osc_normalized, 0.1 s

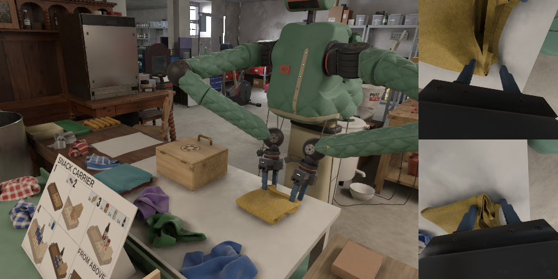R 448 157 21, 21 19 -96, -98 4 -20, 54. L 438 285 21, 25 -7 -97, -97 -3 -25, 54. Camera 1326 798 616, -60 -72 -35, -77 63 2

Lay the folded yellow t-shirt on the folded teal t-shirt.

[0.000, 0.000, 0.000, 0.000, 0.000, 0.000, 0.07, 0.000, 0.000, 0.000, 0.000, 0.000, 0.000, 0.07]
